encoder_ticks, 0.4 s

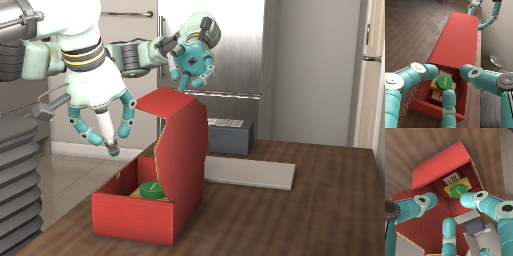R joints 102 33 -83 93 -95 95 86, 507 -58 978, -3 45 -89, -60 71 37, 33, tips 0 -25 146, 21 13 146, -21 12 147. L joints 75 64 -56 94 -67 79 -114, 513 232 1025, 18 -90 -40, -55 -43 71, 32, tips 0 24 147, 21 -12 147, -21 -12 147. Torso joints 229. Base. Camera 927 -748 1205, -36 90 -25, 93 38 2
3205,2421,1106,3106,973,3134,3027,33,0,-25,146,21,13,146,-21,12,147,2903,2778,1413,3120,1288,2949,753,32,0,24,147,21,-12,147,-21,-12,147,229,0,0,2048

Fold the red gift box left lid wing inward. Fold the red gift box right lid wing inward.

3239,2397,1076,2932,1008,3213,2417,32,0,-25,146,22,13,146,-20,12,147,3054,2736,1305,3028,1131,3131,994,32,0,24,147,21,-11,147,-21,-13,147,229,0,0,2048
